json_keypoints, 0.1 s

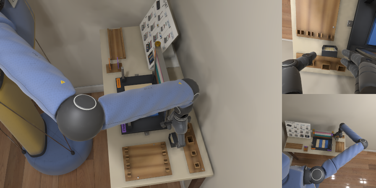R 742 -571 958, 0 1 -100, 1 100 1, 77, tips 0 -51 176, 15 49 178, -15 49 178. Base. Camera 455 -1075 2066, 13 57 -81, 97 -22 0
{"arm": {"points": [742.0, -572.1, 1077.6, 741.2, -620.1, 957.4, 742.2, -522.8, 957.9], "thumb": [0.0, -50.7, 176.5], "index": [15.2, 48.9, 178.0], "middle": [-15.2, 49.5, 178.4]}, "base": [0.0, 0.0, 0.000]}

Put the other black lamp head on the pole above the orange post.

{"arm": {"points": [741.2, -569.8, 1064.6, 741.1, -614.2, 944.8, 741.9, -526.3, 944.4], "thumb": [0.0, -46.1, 176.5], "index": [15.2, 44.3, 178.0], "middle": [-15.2, 44.8, 178.4]}}
